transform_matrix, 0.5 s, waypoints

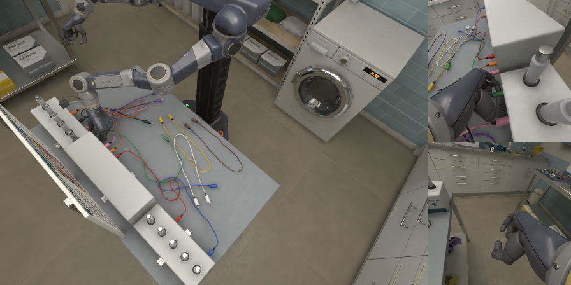R 441 -394 129, 24 35 -91, 82 -57 0, 13, tips 17 27 106, 17 67 108, 6 44 74, -10 40 66, -22 39 60. L 654 32 45, 42 -6 -91, 17 -98 14, 1, tips 14 -35 106, 19 -56 108, 7 -45 62, -10 -43 56, -22 -42 51. Base. Camera 739 669 982, -40 -26 -88, -68 72 10
right matrix: 0.520 0.819 0.242 0.441 0.743 -0.574 0.345 -0.394 0.422 0.000 -0.907 0.129; gripper: 0.013; thumb: 0.017 0.027 0.106; index: 0.017 0.067 0.108; middle: 0.006 0.044 0.074; ring: -0.010 0.040 0.066; little: -0.022 0.039 0.060
left matrix: 0.892 0.166 0.421 0.654 0.208 -0.977 -0.056 0.032 0.401 0.137 -0.906 0.045; gripper: 0.001; thumb: 0.014 -0.035 0.106; index: 0.019 -0.056 0.108; middle: 0.007 -0.045 0.062; ring: -0.010 -0.043 0.056; little: -0.022 -0.042 0.051
base: 0.000 0.000 0.000

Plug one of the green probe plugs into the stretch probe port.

right matrix: 0.481 0.848 0.222 0.449 0.768 -0.530 0.359 -0.292 0.422 -0.002 -0.906 0.117; gripper: 0.014; thumb: 0.017 0.026 0.106; little: -0.021 0.039 0.060
left matrix: 0.895 0.158 0.418 0.651 0.200 -0.978 -0.059 0.032 0.400 0.136 -0.906 0.049; gripper: 0.012; thumb: 0.016 -0.026 0.108; index: 0.017 -0.066 0.108; middle: 0.007 -0.044 0.067; ring: -0.010 -0.041 0.060; little: -0.022 -0.040 0.055
